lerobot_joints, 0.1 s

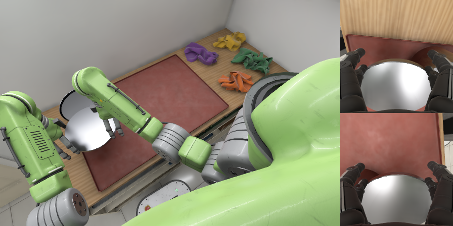R joints -28 1 57 59 105 164 -31, 479 12 176, -2 -1 -100, -96 26 1, 120, tips 18 -68 147, 18 68 146, -18 69 147, -18 -70 146. L joints 3 -17 80 50 118 150 -56, 491 220 179, 0 1 -100, 99 15 0, 120, tips 18 68 146, 18 -68 147, -18 -70 146, -18 70 146. Torso joints 812. Base. Head -30 60. Camera 91 -33 792, 43 -25 -87, -50 -87 0
{"right_j1.pos": -27.9, "right_j2.pos": 1.2, "right_j3.pos": 56.8, "right_j4.pos": 59.1, "right_j5.pos": 105.4, "right_j6.pos": 164.1, "right_j7.pos": -31.4, "right_grip.pos": 95, "right_thumb_x.pos": 18.5, "right_thumb_y.pos": -68.4, "right_thumb_z.pos": 146.5, "right_index_x.pos": 18.4, "right_index_y.pos": 68.0, "right_index_z.pos": 146.3, "right_middle_x.pos": -18.4, "right_middle_y.pos": 68.8, "right_middle_z.pos": 146.5, "right_ring_x.pos": -18.4, "right_ring_y.pos": -70.2, "right_ring_z.pos": 146.1, "left_j1.pos": 3.0, "left_j2.pos": -17.5, "left_j3.pos": 80.4, "left_j4.pos": 50.4, "left_j5.pos": 118.1, "left_j6.pos": 149.7, "left_j7.pos": -55.9, "left_grip.pos": 95, "left_thumb_x.pos": 18.4, "left_thumb_y.pos": 68.0, "left_thumb_z.pos": 146.4, "left_index_x.pos": 18.4, "left_index_y.pos": -68.1, "left_index_z.pos": 146.5, "left_middle_x.pos": -18.4, "left_middle_y.pos": -70.0, "left_middle_z.pos": 145.9, "left_ring_x.pos": -18.4, "left_ring_y.pos": 70.4, "left_ring_z.pos": 146.1, "t1.pos": 811.9, "forward.pos": 0.0, "left.pos": 0.0, "turn_left.pos": 0.0, "pan.pos": -30.0, "tilt.pos": 60.1}

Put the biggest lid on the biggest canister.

{"right_j1.pos": -26.2, "right_j2.pos": 13.9, "right_j3.pos": 45.2, "right_j4.pos": 57.9, "right_j5.pos": 109.6, "right_j6.pos": 159.8, "right_j7.pos": -27.0, "right_grip.pos": 95, "right_thumb_x.pos": 18.5, "right_thumb_y.pos": -68.4, "right_thumb_z.pos": 146.6, "right_index_x.pos": 18.4, "right_index_y.pos": 67.7, "right_index_z.pos": 146.4, "right_middle_x.pos": -18.4, "right_middle_y.pos": 66.3, "right_middle_z.pos": 146.6, "right_ring_x.pos": -18.4, "right_ring_y.pos": -62.5, "right_ring_z.pos": 148.0, "left_j1.pos": 2.8, "left_j2.pos": -2.5, "left_j3.pos": 71.9, "left_j4.pos": 43.1, "left_j5.pos": 120.8, "left_j6.pos": 146.7, "left_j7.pos": -55.2, "left_grip.pos": 95, "left_thumb_x.pos": 18.4, "left_thumb_y.pos": 67.9, "left_thumb_z.pos": 146.5, "left_index_x.pos": 18.4, "left_index_y.pos": -68.0, "left_index_z.pos": 146.6, "left_middle_x.pos": -18.4, "left_middle_y.pos": -64.0, "left_middle_z.pos": 147.9, "left_ring_x.pos": -18.4, "left_ring_y.pos": 55.5, "left_ring_z.pos": 150.0, "t1.pos": 811.8, "forward.pos": 0.0, "left.pos": 0.0, "turn_left.pos": 0.0, "pan.pos": -30.0, "tilt.pos": 60.1}
